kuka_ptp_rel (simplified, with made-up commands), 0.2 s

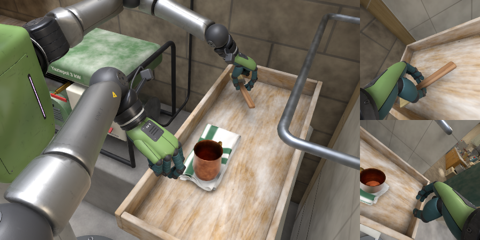R joints 103 18 -93 118 67 -100 111, 450 5 1097, 1 0 -100, 97 -23 1, 26, tips 15 26 124, 23 67 126, 7 68 125, -10 40 66, -21 39 59. L joints 107 73 -120 91 64 -49 54, 589 507 998, 3 0 -100, -93 -37 -3, 20, tips 15 -28 123, 22 -67 128, 8 -60 126, -10 -42 56, -22 -42 51. Camera 591 -405 1627, -19 72 -67, 97 26 1

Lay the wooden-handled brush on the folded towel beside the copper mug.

R: PTP_REL {A1 0.06, A2 0.82, A3 0.22, A4 0.99, A5 0.03, A6 0.02, A7 -0.16}
L: PTP_REL {A1 -0.37, A2 1.43, A3 0.47, A4 1.65, A5 3.28, A6 3.22, A7 -8.81}
L: GRIP(5.1)
